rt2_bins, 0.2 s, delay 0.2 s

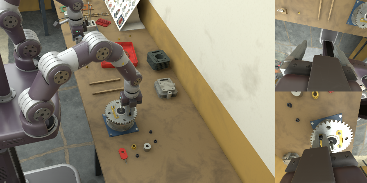R 463 -85 110, 0 1 -100, -100 7 0, 12. L 285 220 311, 1 1 -100, -1 -100 -1, 94. Base. Camera 88 -1007 1199, 29 66 -69, 94 -32 9

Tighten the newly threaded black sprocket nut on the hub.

0 128 128 129 129 129 83 182 128 128 128 128 128 128 0 128 128 128
